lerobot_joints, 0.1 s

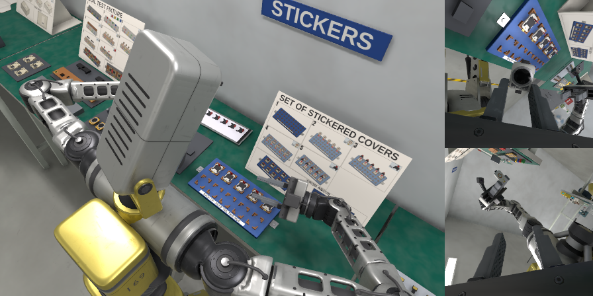R joints 92 67 -117 111 2 64 -156, 315 -117 179, -31 95 -1, -72 -25 -65, 39. L joints 98 88 -101 132 -53 58 -119, 299 182 150, 0 -73 -68, 49 -59 64, 29. Torso joints 371. Base. Camera -105 -349 899, 49 42 -76, 65 -76 0
{"right_j1.pos": 92.5, "right_j2.pos": 67.1, "right_j3.pos": -117.5, "right_j4.pos": 111.3, "right_j5.pos": 2.5, "right_j6.pos": 64.5, "right_j7.pos": -156.3, "right_grip.pos": 35, "left_j1.pos": 98.4, "left_j2.pos": 88.4, "left_j3.pos": -101.5, "left_j4.pos": 132.2, "left_j5.pos": -52.9, "left_j6.pos": 57.7, "left_j7.pos": -119.2, "left_grip.pos": 26, "t1.pos": 371.1, "forward.pos": 0.0, "left.pos": 0.0, "turn_left.pos": 0.0}

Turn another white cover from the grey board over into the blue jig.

{"right_j1.pos": 89.1, "right_j2.pos": 64.3, "right_j3.pos": -114.9, "right_j4.pos": 113.3, "right_j5.pos": 6.7, "right_j6.pos": 59.6, "right_j7.pos": -158.9, "right_grip.pos": 35, "left_j1.pos": 96.5, "left_j2.pos": 86.6, "left_j3.pos": -101.3, "left_j4.pos": 132.9, "left_j5.pos": -45.8, "left_j6.pos": 50.7, "left_j7.pos": -118.5, "left_grip.pos": 25, "t1.pos": 371.2, "forward.pos": 0.0, "left.pos": 0.0, "turn_left.pos": 0.0}
